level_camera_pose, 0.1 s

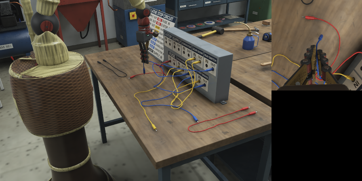R 20 584 1450, 0 100 0, 62 0 78, 3. Base. Camera 716, -3 47 88, 100 7 0
R505646613500600500562500578003 B500500500

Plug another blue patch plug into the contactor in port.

R503646612500600500560500580000
